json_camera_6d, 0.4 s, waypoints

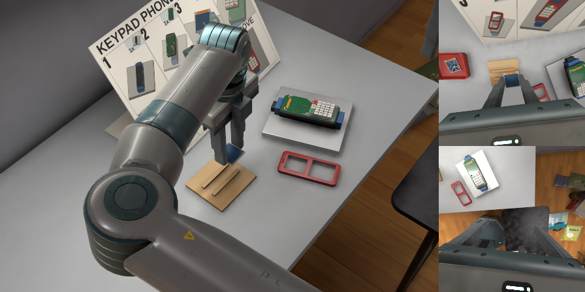R 432 -205 948, 5 62 78, 80 -49 34, 128. L 19 7 1006, 5 62 78, 63 -63 46, 41. Camera 1673, -5 -62 -78
{"right": {"position": [0.432, -0.205, 0.948], "rotation": [-0.593, -0.610, 0.525, 0.804, -0.488, 0.341], "gripper": 0.128}, "left": {"position": [0.019, 0.007, 1.006], "rotation": [-0.779, -0.466, 0.420, 0.626, -0.629, 0.462], "gripper": 0.041}}

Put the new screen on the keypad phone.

{"right": {"position": [0.432, -0.206, 0.949], "rotation": [-0.593, -0.611, 0.525, 0.804, -0.487, 0.341], "gripper": 0.128}, "left": {"position": [0.130, -0.086, 1.066], "rotation": [-0.902, -0.306, 0.304, 0.429, -0.716, 0.551], "gripper": 0.031}}
